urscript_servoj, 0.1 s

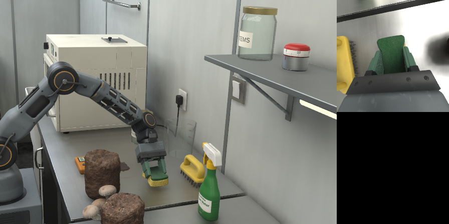R joints 1 35 93 130 -61 116, 562 -139 949, 3 -67 -74, -100 -3 0, 46. Torso joints 470. Camera 62 -1427 1596, 37 88 -29, 93 -37 5
servoj([0.0253, 0.6149, 1.6231, 2.2631, -1.0566, 2.0282])
rq_move(130)
set_torso([0.470])

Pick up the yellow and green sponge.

servoj([-0.0452, 0.5011, 1.7776, 2.2297, -1.0054, 2.0406])
rq_move(134)
